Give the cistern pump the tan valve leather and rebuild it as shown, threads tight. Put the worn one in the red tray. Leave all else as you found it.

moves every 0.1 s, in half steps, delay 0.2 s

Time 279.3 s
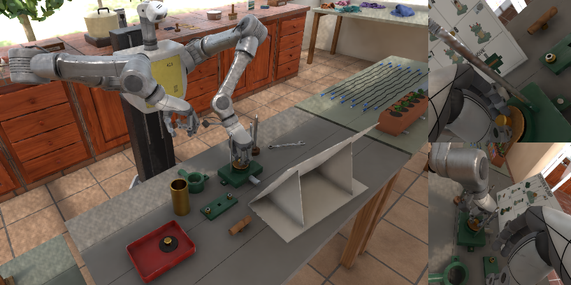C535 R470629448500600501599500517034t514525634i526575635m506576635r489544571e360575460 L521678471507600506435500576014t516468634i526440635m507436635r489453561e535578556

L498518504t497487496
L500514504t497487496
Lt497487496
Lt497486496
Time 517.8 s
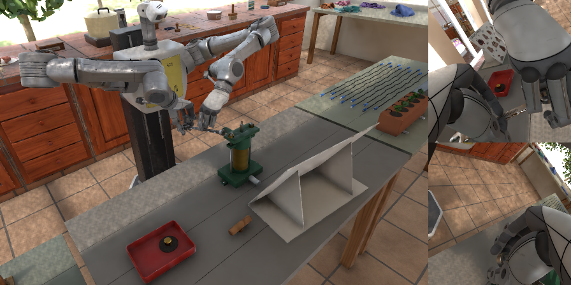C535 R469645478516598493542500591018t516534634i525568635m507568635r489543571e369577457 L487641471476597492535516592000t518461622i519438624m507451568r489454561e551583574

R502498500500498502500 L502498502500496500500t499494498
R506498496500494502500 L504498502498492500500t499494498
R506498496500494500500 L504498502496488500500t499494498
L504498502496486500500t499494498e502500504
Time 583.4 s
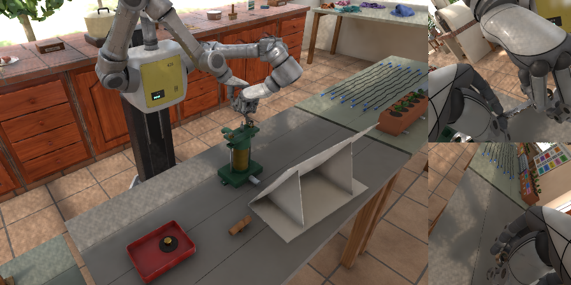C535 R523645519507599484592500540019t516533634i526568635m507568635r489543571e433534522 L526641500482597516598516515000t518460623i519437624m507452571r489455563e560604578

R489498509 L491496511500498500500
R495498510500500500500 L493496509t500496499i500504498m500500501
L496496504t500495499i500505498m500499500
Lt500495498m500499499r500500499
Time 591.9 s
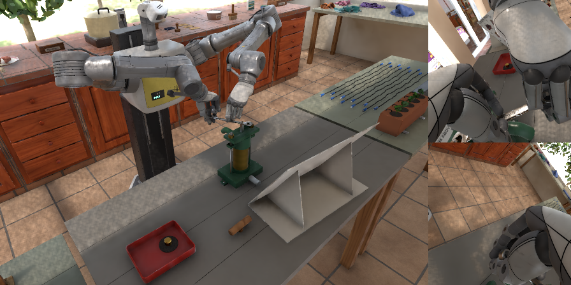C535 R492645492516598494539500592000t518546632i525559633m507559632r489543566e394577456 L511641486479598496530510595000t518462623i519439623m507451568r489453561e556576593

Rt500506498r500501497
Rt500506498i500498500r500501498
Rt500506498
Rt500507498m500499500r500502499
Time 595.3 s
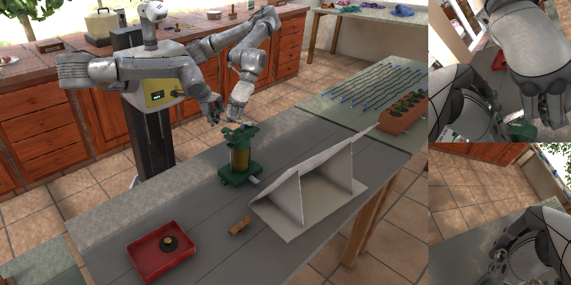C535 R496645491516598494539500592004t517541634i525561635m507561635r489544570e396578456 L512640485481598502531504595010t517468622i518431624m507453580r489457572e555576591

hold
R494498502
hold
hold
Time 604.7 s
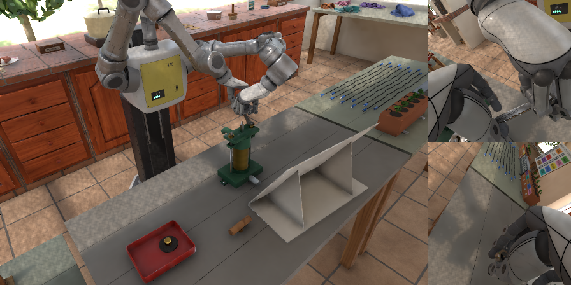C535 R522645517507598484591500542005t517540634i526561635m507561635r489544571e432535519 L526642499492598518598504521009t517468622i518431624m507453580r489457572e559599578

Lt501495500i501505500
Lt501495500i501505500
Lt500501500i500505500
Lt500497499i500503498r500500499
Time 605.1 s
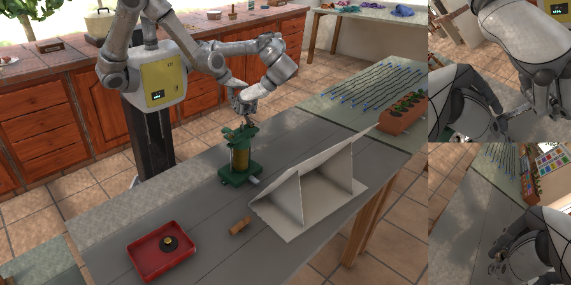C535 R522645517507598484591500542005t517540634i526561635m507561635r489544571e432535519 L526642499492598518598504521001t518462622i519437624m507453580r489457572e559599578

Ri499500500 L496500500t501494498i501504497m500500498r500500497
Li501504497m500500496
Lt501492497i501506497r500500497
Lt501492497i501507497m500500497r500500497
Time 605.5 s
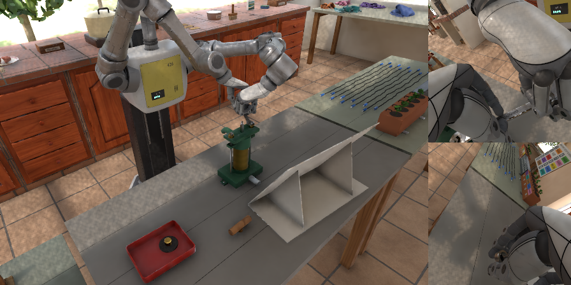C535 R522645517507598484591500542006t517539634i526561636m507561636r489544571e432535519 L526642499492598518598504521000t518462623i519439624m507453579r489457571e559599578

Rt500501500 Lt501492497m500500497r500500497
Lt501492497m500500497r500500497
Lt501492497m500500497r500499497
Rt500500499i500501500m500502500 Lt501492497m500500497r500499497
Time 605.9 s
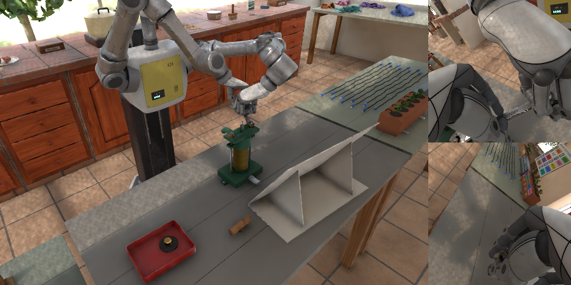C535 R522645517507598484591500542006t517539635i525562636m507561636r489544571e432535519 L526642499492598518598504521000t518461623i519438624m507452575r489457567e559599578

Rt499496500i500505500m500505500 L500498500497500512500
Rt499493500i500507500m500506500 L502496500494500523500t501492497m500500497r500499497
Rt499494500 L500496502495500518500
R496498502t500497500i500502500 L498494502499500508500
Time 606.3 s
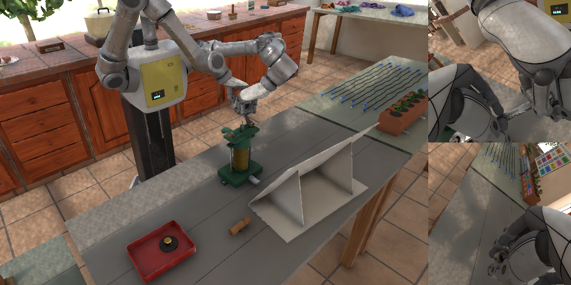C535 R522645517507598484591500542009t516538634i525563636m507563635r489544571e432535519 L526642499489598517598507521000t518461622i519438624m507452571r489456563e559600578

R492498503 L492492503500498502500t501492497i501508496m500499498r500498499
R488498503t500501500 L490494505e498490504
R495498508 L495496508500500500500e500496500
R499498510 L499496510500504500500e500502496
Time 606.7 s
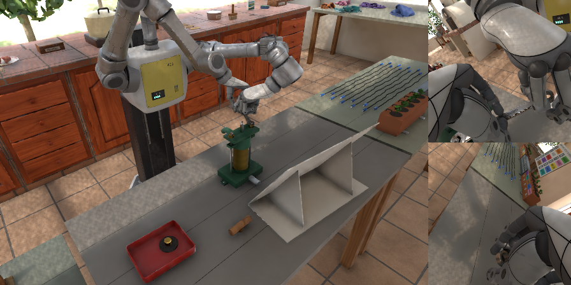C535 R522645517507598484591500542019t516533634i525568636m507567636r489544571e432534520 L526642499480597515596516521000t518461622i519438624m507452569r489454561e560602579

R497498510 L497498510500502500500
R489500509 L491496509500498500500
R487500509 L489496511
R491498509 L491496511t500493498
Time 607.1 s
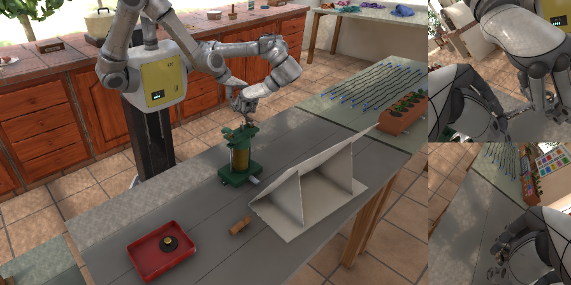C535 R521645519507598484591500542018t516534634i525568635m507567636r489544571e432534522 L526642501481597515597516520000t518461622i519438624m507451567r489453560e560601580

R494498506
hold
hold
L496498500
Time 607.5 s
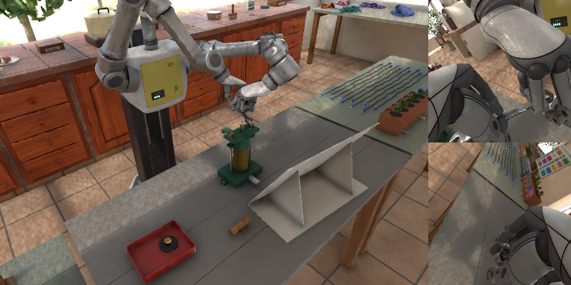C535 R520645520507598484591500542018t516534634i525568635m507567636r489544571e432533524 L524641502480597515596516521000t518461622i519438624m507451567r489453560e561601582

R498498502 L496498502
R499498512 L493496509500502498500
R498498520 L489496515
R494498521 L487496517
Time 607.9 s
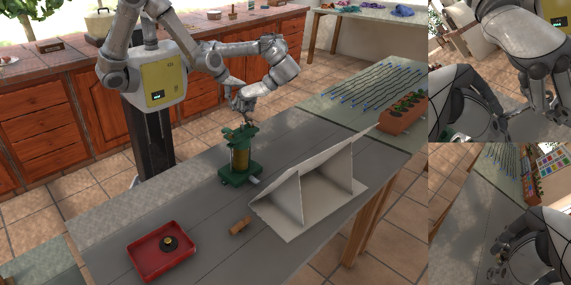C535 R520645520507598484591500542018t516534634i525568635m507567636r489544571e432533524 L524641502480597515596516521000t518461622i519438624m507451567r489453560e561601582

R489500515 L489496513t500493498
R484500505500498500500 L486496505500494500500t500493498
R478498498500494498500 L486498499500488500500t500493497
R471498492500492498500 L482498495500482500500t500493497
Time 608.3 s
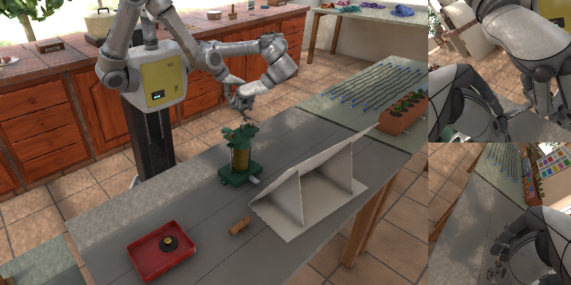C535 R520645524507598484591500542018t516534634i525568635m507567636r489544571e433532529 L523641505481597515597516520000t518461623i519438624m507451567r489453560e562601585

R467498490500492500500 L479498494500480500500t500493497e503492514
R465498487500492500500 L477498494500478500500t500493498e503490514
R463500485500492500500e474500444 L479498492500476500500t500493498e503488516
R460500481500490500500e467504434 L477498490500474500500t500493498
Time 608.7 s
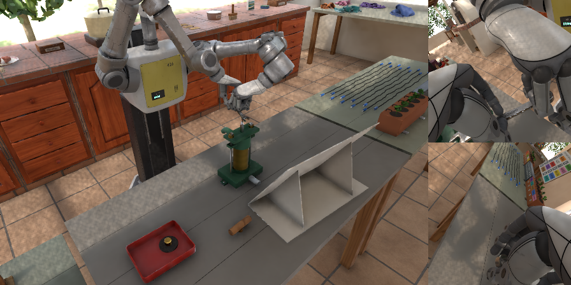C535 R515645523509598484589500546018t516533634i525568635m507567636r489544571e429531527 L520641504480597513594515531000t518461622i519438624m507451567r489453560e563599588

R458498479500488502500e462506429 L477498488498472500500t500493497
R458498475500488502500e460510423 L477498486498472500500t500493497
R460500473500488500500e455518409 L477496486498472500500t500493497
R462500471500486500500e445534380 L477496484500470500500t500493498
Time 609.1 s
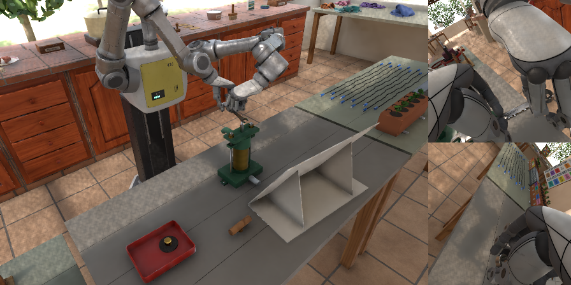C535 R507645519510598485585500552018t516533634i525568635m507568636r489544571e422531517 L516641502478597510587515548000t518461623i519438624m507451567r489453560e563597592

R462500471502482502500e430564341 L477498482500468500500t500493498
R463500467502478502500e414612300 L478498480498470500500t500493498
R465500461500474500500e415640306 L478498480498470500500t500493498
R466498454500472498500e430634351 L482498477500470500500t500493497
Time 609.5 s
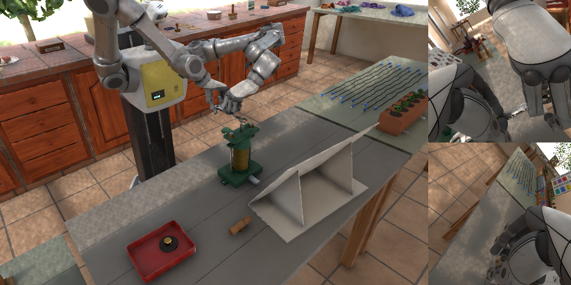C535 R500645514511598486579500561018t516533634i525568635m507568636r489544571e411536496 L511641499476597505575515565000t518461623i519438624m507451567r489453560e563592594

R469498460502470500500 L482498479500470500500t500493497
R473498466502470500500 L487496483498470500500t500493497
R477498468500472502500 L489496483498472498500t500493498
R483498467500474502500 L491498483498474498500t500493498
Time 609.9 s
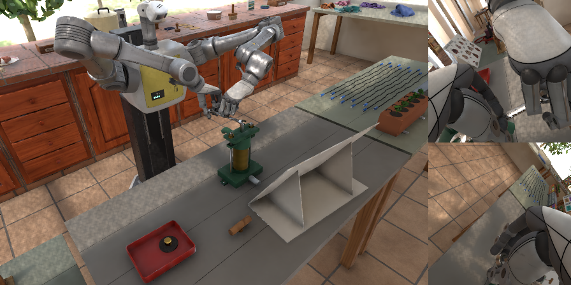C535 R493645505514598488566500575018t516534634i525568635m507568636r489544571e395560466 L507641493475597500559515579000t518461622i519438624m507451567r489453560e561586595

R485500467502474502500 L490500481500474498500t500493498
R488500469502476500500 L495498482500476500500t500493497
R490498471500478500500 L495498484498480500500t500493497e473456486
R494498476500482502500 L497498486498482500500t500493497e471456486
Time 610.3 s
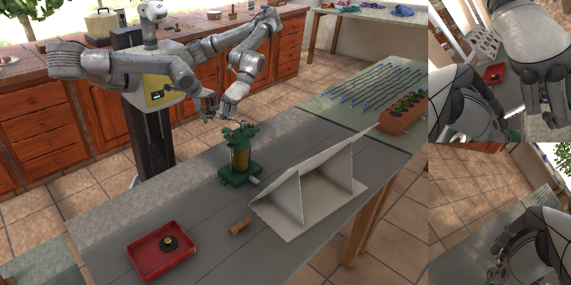C535 R489645497516598491550500587018t516534634i525568635m507568636r489544571e390573458 L506641489476597495543515589000t518461623i519438624m507451567r489453560e557577595

R496498480500486502500 L497498490500484498500t500493498e473462486
R499500488500492500500 L500498496500490498500t499493498i502509496e483480491
R500498496498496500500 Lt499493498
L498498502t499493497
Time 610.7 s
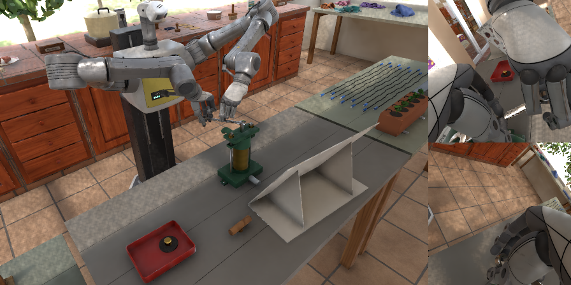C535 R488645492517598494538499593018t516534634i525568635m507568636r489544571e389579455 L505641485477597492530515594000t518461623i519438624m507451567r489453560e552568592

Lt499493497
Lt499493497
Lt499493497
R500500504 Lt499493497
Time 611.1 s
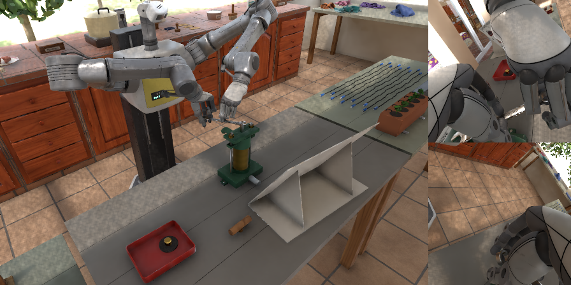C535 R488645491517598493536500593018t516534634i525568635m507568636r489544571e389579455 L505641485478597491529515594000t518461623i519438625m507451567r489453560e550566592

L500500504t499493497
Lt499493497
Lt499493497
Lt499493498
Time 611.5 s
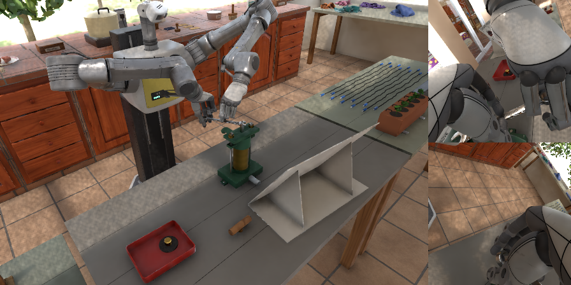C535 R488645491517598493536500593018t516534634i525568635m507568636r489544571e390579455 L505641485478597491529515594000t518461622i519438625m507451567r489453560e551567592

Lt499493498
R500498500e506500500 L502498502498496500500t499493498
R504498498502498500500e512502499 L510496499494488502500t499493497e492486503
R508496497502496500500 L512496501494488502500t499493497e498494506
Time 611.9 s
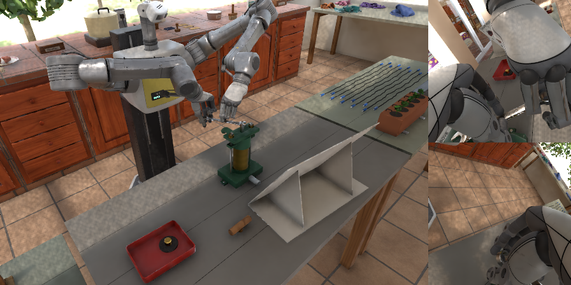C535 R488645491517598493536500593018t516534634i525568635m507568636r489544571e389579455 L506641485478597491529515594000t518461623i519439625m507451567r489453560e551567592

R510498499 L512498503t499493497e508512505
R510498501 L510500503t499493498e512518503
L506502502t499493498
R502498502 L502502500500498500500t499493498
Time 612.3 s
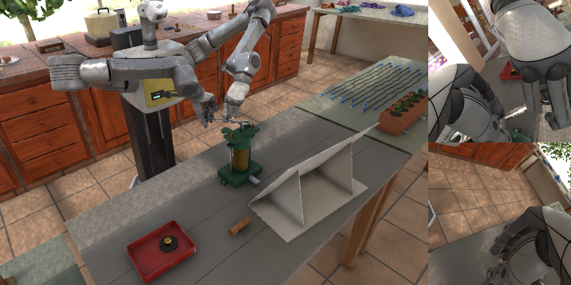C535 R489645490517598495535499594018t516534634i525568635m507568636r489544571e391579455 L508641485477597487523518596000t518461622i519439625m507451567r489453560e550565594

R502498502 L500502498500494500500t499493497
L502498500500496500500t499493497
R502498502 L502498506500506500500t499493497e500500498
L503498508t499493498e498498498
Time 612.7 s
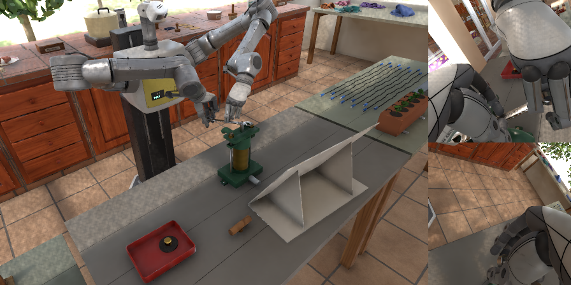C535 R491645490517598495535499594018t516534634i525568635m507568636r489544571e392579455 L509641484477597487521518596000t518461623i519439625m507451567r489453560e551566594

R502500502 L500498504498502500500t499493498i501508495e491490493
L498498500500496500500t499493498
Lt499493497
R498498502 Lt499493497
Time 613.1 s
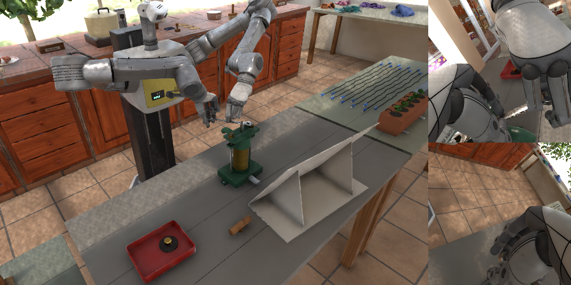C535 R491645490517598495535499594018t516534634i525568635m507568636r489544571e393579455 L510641485477596487524518595000t518461623i519439625m507451567r489453560e549564594

Lt499493498
L498498504t499492498
Rt501504500i500496500m500496500 Lt499492498
Rt501505500i500495500m500495500 Lt499492498
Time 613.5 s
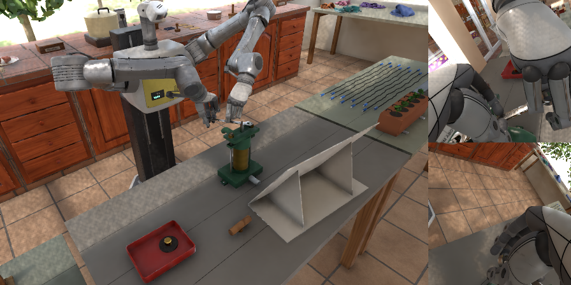C535 R491645490517598495535499594018t516534634i525568635m507568636r489544571e393579455 L510641484477596487522518596000t518461622i519439624m507451567r489453560e548562594

Rt501505500i500495500m500494500 Lt499493497
Rt500503499i500498499m500498499 Lt499493497
Rt501508498i500496499m500496498r500500498 Lt499493497
Rt501513496i499494498m499495497r500500497 Lt499492498
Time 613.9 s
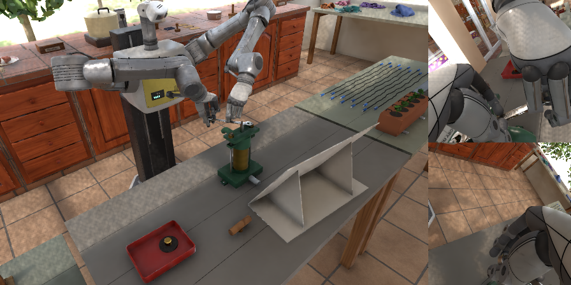C535 R491645490517598495535499594009t516538634i525563636m507563636r489544571e393579455 L510641485477596487522518596000t518461623i519438624m507451567r489453560e548563594

Rt501513496i499494498m499494498r500500497 Lt499492498
Rt501510497r500500497 Lt499492497
Rt500504498i500499499m500499500r500500497 Lt499491497
Rt500504499i500499500r500500497 Lt501492497i501503499
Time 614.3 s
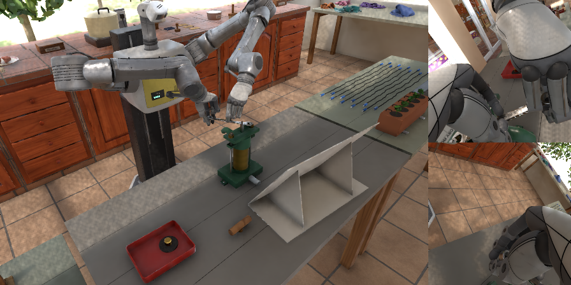C535 R491645490517598495535499594000t518546632i525558634m506557633r489544568e393579455 L510641485477596487522518596000t518462623i519439624m507451567r489453560e548563594

Rt500503499r500501497 Lt501492497i500500501
Rt499493503i501503502m501505503r500500506 Lt501494498i500498501m500500501r500501501
Rt499493502 Lt500499499i499494502m500501506r500502504
Rt499493502 Lt499505500i498488503r501504508
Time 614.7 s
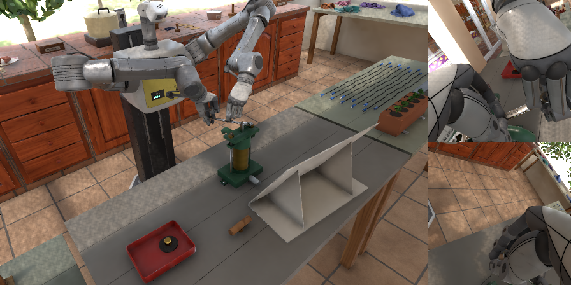C535 R491645490517598495535499594000t518545633i525558634m506556633r489544565e393580455 L510641485477596487522518596000t518461622i521446621m507451567r489453560e549562594

Rm500501500 Lt499507500i498487503m500502509r500502507
Lt499507500m499501508r500501506
Rt500502500 Li499496500m499500506r500500504
Rt501503499 Lt500501500
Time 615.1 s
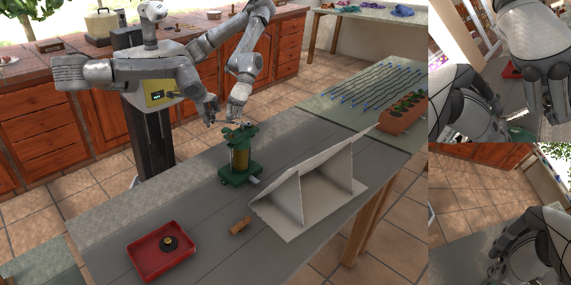C535 R491645490517598495535499594008t516537635i526561635m507561636r489544571e393579455 L510641485477596487522518596004t517464622i519435624m507453574r489457567e548562594

hold
hold
hold
Rt500501500 L496500500502502498500
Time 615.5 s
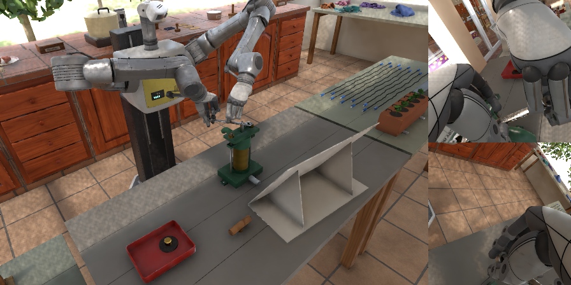C535 R491645490517598495535499594006t517539635i526561635m507561635r489544571e393579455 L510641485477596487522518596010t517468622i518430624m506453580r489457571e548562594

L496500500508502497500
R500498498 L496500500512504497500
R501498490 L496496500512504497500
R504498494t500501500 L498492498512504495500
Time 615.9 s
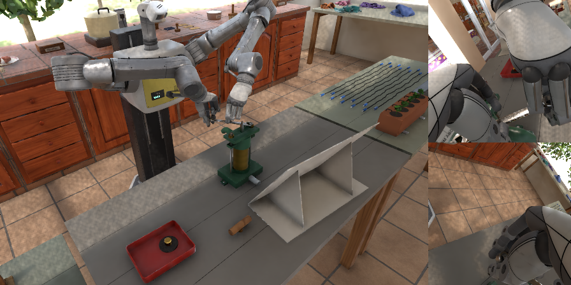C535 R491645490517598494535499594006t517539635i526561635m507561635r489544571e393579455 L510641485478597490523515596009t517467622i518430624m506453580r489457571e549564593

R507498510 L500490500514504495500
R507498513 L500492500510504497500
R506498500 L504494502i500501500
R505498490 L506498502
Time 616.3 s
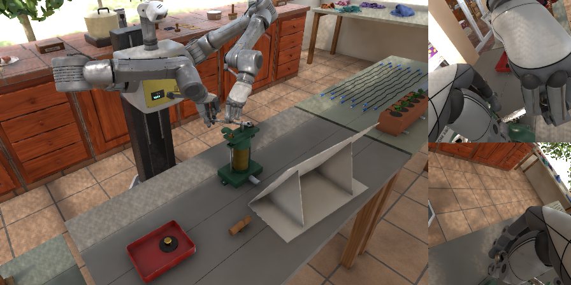C535 R492645490517598495535499594005t517540635i526561636m507561635r489544571e394580455 L510641484480598499526506596009t517467622i518430624m506453580r489457571e550567590

R508498495 L508498501
R508498503
R510498503 L502498504
hold
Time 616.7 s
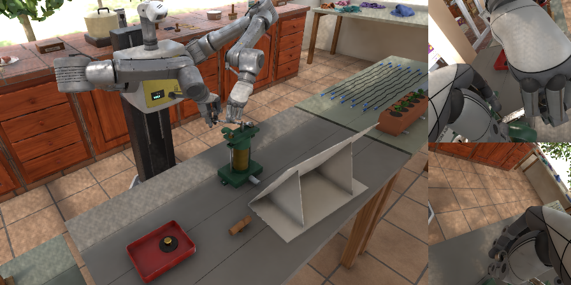C535 R494645489517598495535499594005t517540635i526561636m507561635r489544571e395580454 L511640484480598501527504596009t517467622i518431624m506453580r489457571e551568590

R498498502t500500499i499499499
R494498502
hold
hold
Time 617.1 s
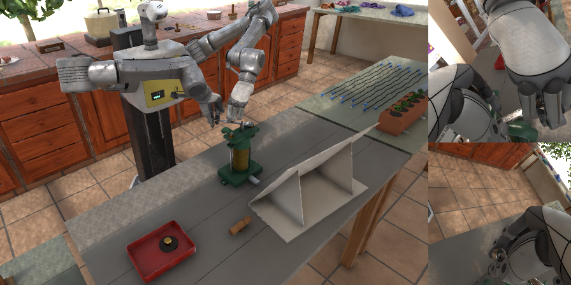C535 R495645489517598495535499594005t517540634i526561635m507561635r489544571e396581454 L512640485480598501527504596009t517467622i518431624m506453580r489457571e551568590

hold
R499498510500502500500t500500501 L500498502500502500500
R501498518500506500500i500500501 L500498506500506500500
R509498533500520500500e509472513 L503498514500520500500
R513498545500530500500 L506498522500530500500
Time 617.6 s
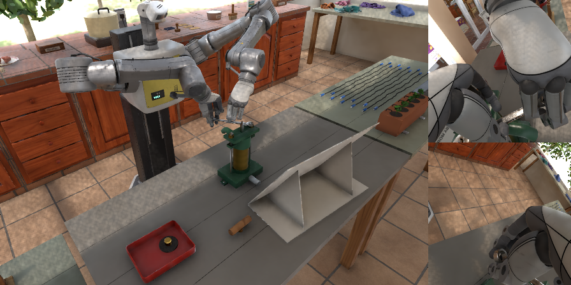C535 R495645490517598495535499594005t517540634i525561635m507561635r489544571e396580454 L512640485481598501528504596009t517467622i518431624m506453580r489457571e551569590

R511498535500524500500i501500500 L505498518500524500500
R504498520t501504499
Rt502508498
Rt502510497
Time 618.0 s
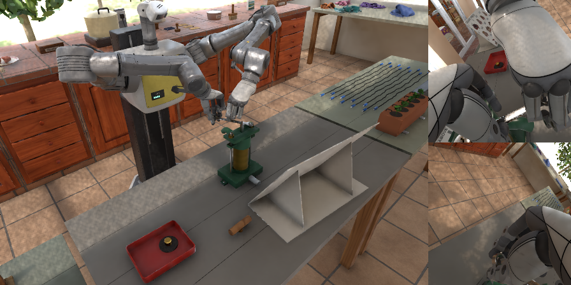C535 R497645496515599492549500587012t516533636i525561636m507561635r489544571e397574458 L513640487481598504542504591009t517467622i518431624m506453580r489457571e556575591

Rt502511497
R500498504t502511497
Rt502511497
hold
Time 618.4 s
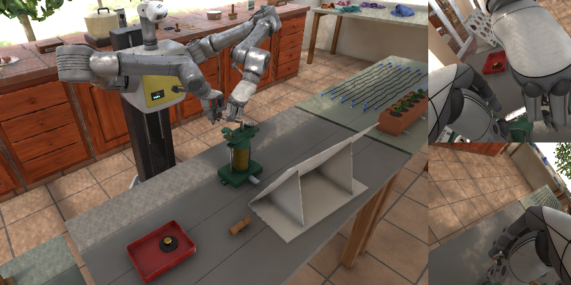C535 R497645496515599492550499587010t516535635i526561636m507561635r489544571e397573458 L513640487481598505543504590009t517467622i518431624m506453580r489457571e556576591

Rt502508498
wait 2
R501498508498500500500
R501496510 L500500504
R503496510
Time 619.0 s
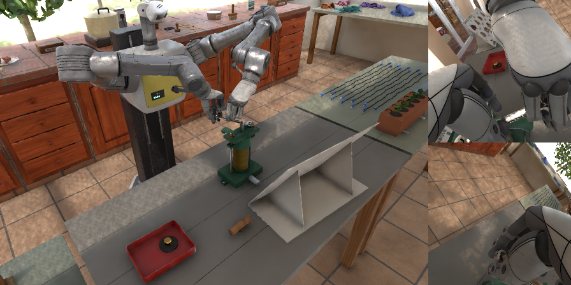C535 R497645496515599492550499587005t517540634i526561636m507561635r489544571e397574458 L513640487481598505543504590009t517467622i518431624m506453580r489457571e556576591

Rt501507499
R501498508
hold
L500498504500502500500
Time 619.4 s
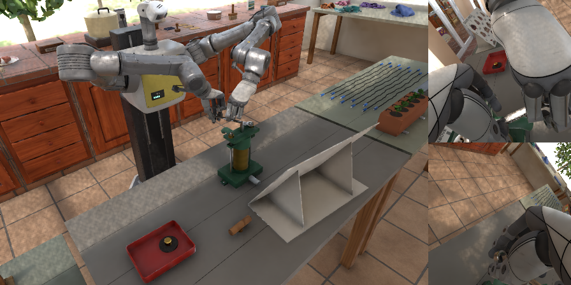C535 R497645496515599492550500587006t517539634i526561636m507561635r489544571e397573458 L513640487481598505543504590009t517467622i518431624m506453580r489457571e556576591

R507498517498508500500 L503498510500510500500
R514498531500518500500t502509497 L505498514500520500500
R521496539500524500500 L508496519500526500500
R523496538498526500500 L510498519500526500500
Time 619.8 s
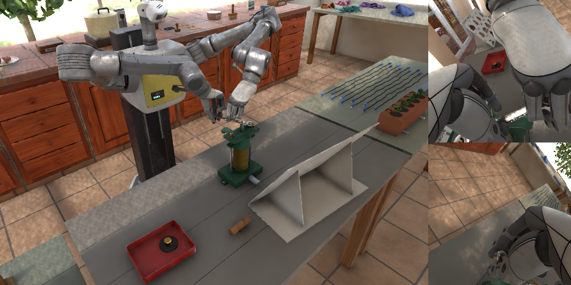C535 R497645497515598491552500586006t517539635i526561636m507561635r489544571e398572459 L513640488481598505545504589009t517467622i518431624m506453580r489457571e556577591

R516498529498518500500 L505498514500518500500
Re515478517
R501498508500502498500
hold
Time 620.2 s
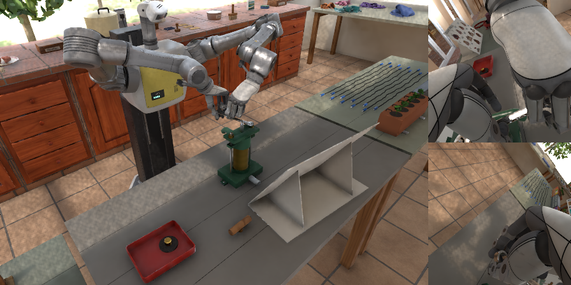C535 R501645503512599488565501576006t517540634i526561636m507561635r489544571e402564464 L515640491483598508559504581009t517467622i518431624m506453580r489457571e559583591

R500496506
R502496506
R511498515500510500500 L505498508500510500500
R520498529500522500500 L509498513500522500500
